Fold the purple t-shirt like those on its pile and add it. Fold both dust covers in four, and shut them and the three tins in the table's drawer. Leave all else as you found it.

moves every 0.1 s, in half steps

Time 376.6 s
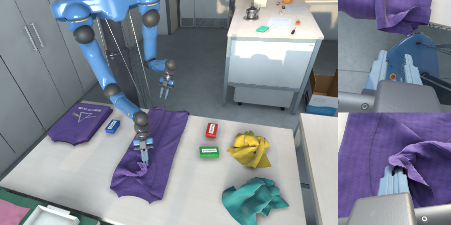C539 R451724418505574433400500492002e401679522 L472721555470587461407483534025e448695642

hold
hold
R504500500498500499500
R510502499
R514504496497498501500
R516502495496496500500
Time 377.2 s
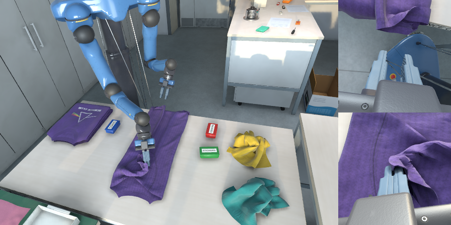C539 R454725418506573432400500491002e402679522 L472721555470587461407483534025e448695642

R516502495496496500500
R516502495496498500500
R515502494497498498500
R512502495497498498500
hold
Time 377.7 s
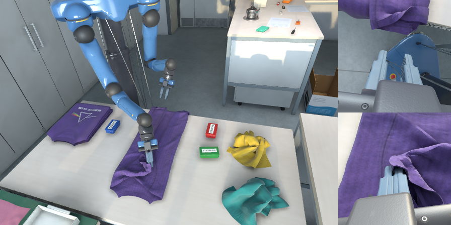C539 R457726417508571430401500490002e404677521 L472721555470587461407483534025e448695642

R502500501
hold
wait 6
R500500500
R498502499
hold
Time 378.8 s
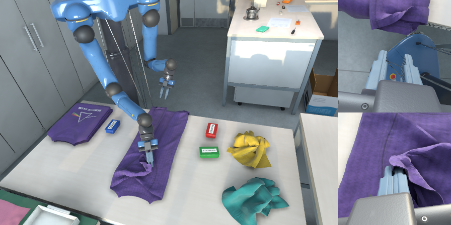C539 R457726417508571430401500489002e404677521 L472721555470587461407483534025e448695642

R497500501499498502510
R499500502499498502505
R500500500500500500509
hold
R500500500500500500505
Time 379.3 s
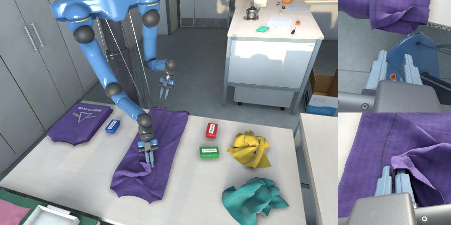C539 R457726417508571430401500489005e404677521 L472721555470587461407483534025e448695642

hold
hold
hold
R499500502500500500505
R499498502
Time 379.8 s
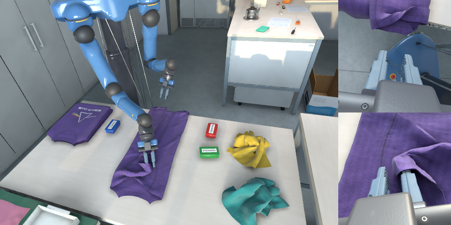C539 R457726417508571430401500489022e404677521 L472721555470587461407483534025e448695642

R502494501503500499500
R507484504504500500500
R509474508506500501504
R507466513508500502500
R499462518509500500500
